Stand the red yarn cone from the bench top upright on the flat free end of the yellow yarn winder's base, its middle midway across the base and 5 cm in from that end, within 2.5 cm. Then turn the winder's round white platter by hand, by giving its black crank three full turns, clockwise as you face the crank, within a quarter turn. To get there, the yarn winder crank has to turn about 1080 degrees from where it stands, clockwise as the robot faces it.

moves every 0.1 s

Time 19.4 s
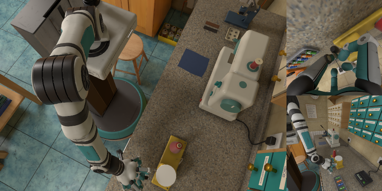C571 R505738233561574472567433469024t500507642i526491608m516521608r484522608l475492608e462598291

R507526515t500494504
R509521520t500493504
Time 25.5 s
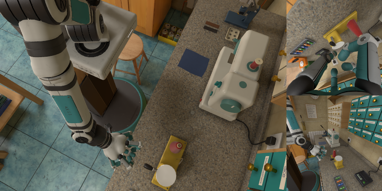C571 R496705256561574472567433469020t500500647i526491608m516521609r484522608l475492609e455568320

Rt500444509i529491536m518525536r482525536l470490536
Rt500423501i551484535m532544535r468543535l449483535
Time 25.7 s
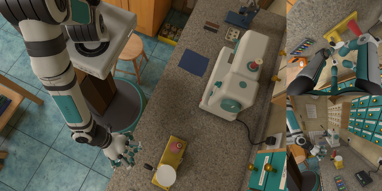C571 R496705256561574472567433469032t500488651i529491618m518524619r482525619l472491619e455568319

Rt500434493i549484521m530542521r470541521l451484521
hold
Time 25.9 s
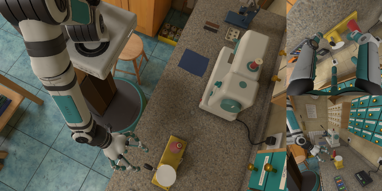C571 R496705256561574472567433469129t500427653i569478648m543559648r457559648l431477648e455568319

Rt500483494i517494499m510514498r490514499l484495498
hold
